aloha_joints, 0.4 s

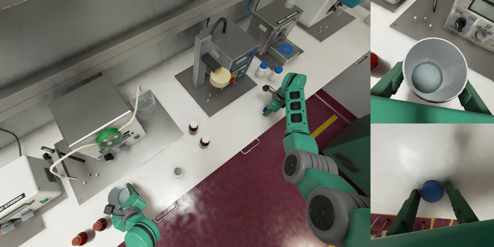R joints 51 14 17 52 149 100 -103, 331 -644 4, 0 0 -100, 36 -93 0, 54. L joints -25 -30 2 116 127 63 36, 396 178 83, 70 19 -68, 27 -96 0, 81. Torso joints 482. Base. Camera 247 -34 821, 32 -23 -92, -58 -81 0
[-0.431, -0.527, 0.034, 2.016, 2.224, 1.099, 0.626, 0.78, 0.890, 0.247, 0.299, 0.904, 2.607, 1.744, -1.796, 0.52, 0.482, 0.000, 0.000, 0.000]

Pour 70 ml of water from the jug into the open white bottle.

[-0.431, -0.527, 0.034, 2.016, 2.223, 1.099, 0.626, 1.00, 0.890, 0.248, 0.298, 0.903, 2.607, 1.743, -1.796, 0.27, 0.482, 0.000, 0.000, 0.000]
